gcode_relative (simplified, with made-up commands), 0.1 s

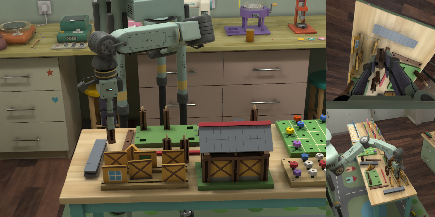R 662 -341 169, 2 0 -100, -100 8 -2, 21. Base. Camera 2012 -675 831, -85 32 -41, 37 93 -3

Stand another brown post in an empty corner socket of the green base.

G91 G1 X-14.9 Y17.4 Z-1.0 A-0.1 B0.3 C-2.5 S9.0
